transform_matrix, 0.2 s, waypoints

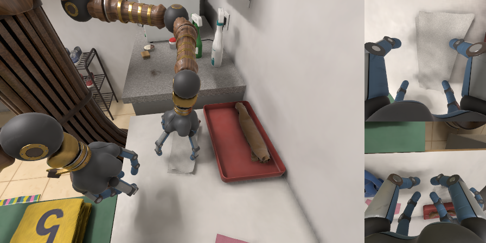R 576 -308 932, 18 21 -96, 32 91 26, 44, tips 0 -32 179, 32 0 179, 0 32 179, -32 0 179. L 653 -73 856, -15 -4 -99, 50 86 -11, 161, tips 0 90 179, 91 0 179, 0 -91 179, -91 0 179. Base. Camera 834 -444 1419, -26 62 -74, 94 33 -5
right matrix: -0.930 0.323 0.178 0.576 0.356 0.911 0.209 -0.308 -0.095 0.258 -0.962 0.932; gripper: 0.044; thumb: 0.000 -0.032 0.179; index: 0.032 0.000 0.179; middle: 0.000 0.032 0.179; ring: -0.032 0.000 0.179
left matrix: -0.853 0.500 -0.152 0.653 0.510 0.860 -0.036 -0.073 0.113 -0.108 -0.988 0.856; gripper: 0.161; thumb: 0.000 0.090 0.179; index: 0.091 0.000 0.179; middle: 0.000 -0.091 0.179; ring: -0.091 0.000 0.179
base: 0.000 0.000 0.000

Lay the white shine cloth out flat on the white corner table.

right matrix: -0.930 0.323 0.178 0.577 0.356 0.911 0.209 -0.308 -0.095 0.258 -0.962 0.932; gripper: 0.045
left matrix: -0.853 0.500 -0.151 0.653 0.510 0.859 -0.036 -0.073 0.111 -0.108 -0.988 0.853; ring: -0.090 0.000 0.179
